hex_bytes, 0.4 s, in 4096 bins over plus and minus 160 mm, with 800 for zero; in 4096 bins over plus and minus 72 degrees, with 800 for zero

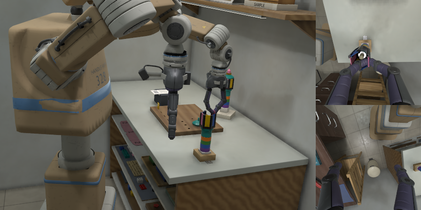R 50 347 853, 0 100 0, 1 0 100, 126, tips 0 -74 146, 0 74 147. L 247 492 1348, -3 100 0, 94 2 33, 0, tips 0 8 145, 0 -6 146. Base. Camera 701, 2 34 94, 100 -5 0

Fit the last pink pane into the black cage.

8008008008008008000008008008008008008007F8802875800800800FFF800800800800800800800800800
